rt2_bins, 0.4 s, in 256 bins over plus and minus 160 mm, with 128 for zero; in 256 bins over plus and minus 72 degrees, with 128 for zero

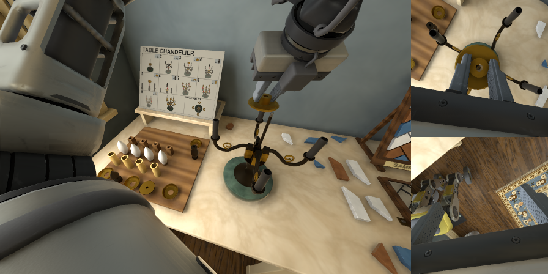R 250 -390 441, 0 0 -100, 0 -100 0, 110. L 407 110 372, 40 30 -87, 60 -80 0, 25. Base. Head 36 44. Camera 106 49 511, 58 43 -69, 59 -80 0

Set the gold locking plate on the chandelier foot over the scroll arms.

0 128 128 128 128 128 128 0 148 112 116 128 129 125 254 128 128 128 128 128
